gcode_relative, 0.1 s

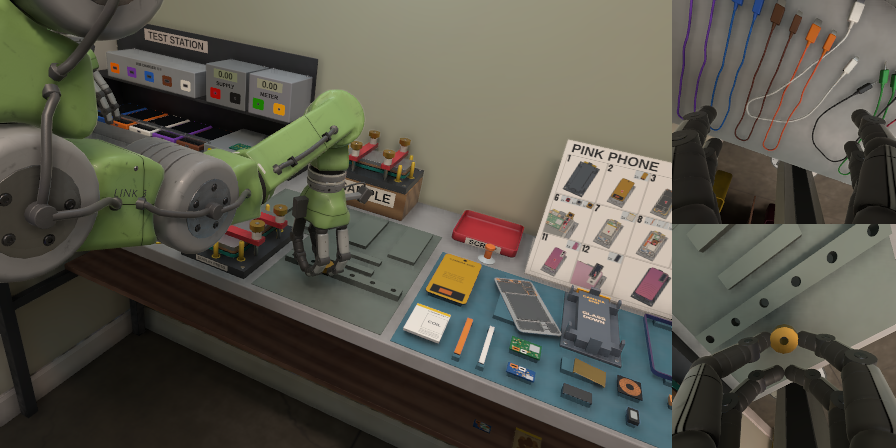R 485 -178 42, 0 0 -100, -40 -91 0, 21, tips 19 -18 146, 18 19 146, -18 8 143, -18 -8 143. L 496 479 146, 0 0 -100, 50 -87 0, 126, tips 18 74 147, 18 -74 147, -18 -74 147, -18 74 147. Base. Camera -122 -545 498, 77 43 -46, 54 -84 11

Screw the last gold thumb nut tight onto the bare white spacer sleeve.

T1 G91 G1 X2.8 Y20.8 Z18.2 A-0.5 B-0.1 C5.3 S5.6
